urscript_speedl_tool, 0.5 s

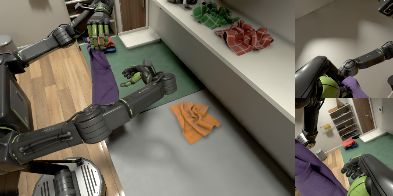R -97 586 612, -86 50 5, 6 1 100, 54, tips 15 12 125, 21 81 125, 4 81 125, -12 82 122, -28 83 109. L -199 437 632, -1 74 -67, 0 67 74, 0, tips 14 -39 125, 19 -52 126, 4 -50 125, -13 -47 122, -28 -49 109. Base. Camera 1803, 0 76 65, 100 0 0

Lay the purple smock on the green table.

speedl(in_tool([0.033, 0.005, 0.026, 0.28, 0.01, -0.16]), a=5) # right
rq_move(153) # right
set_thumb([0.001, 0.018, -0.002]) # right
set_index([0.000, -0.013, -0.001]) # right
set_middle([0.000, -0.008, -0.001]) # right
set_ring([0.000, -0.004, 0.000]) # right
set_little([0.000, -0.005, 0.000]) # right
speedl(in_tool([0.001, 0.004, -0.003, 0.00, 0.00, 0.00]), a=5) # left
rq_move(255) # left
set_thumb([0.000, 0.000, 0.000]) # left
set_index([0.000, 0.000, 0.000]) # left
set_middle([0.000, 0.000, 0.000]) # left
set_ring([0.000, 0.000, 0.000]) # left
set_little([0.000, 0.000, 0.000]) # left
set_base([0.000, 0.000, 0.000])
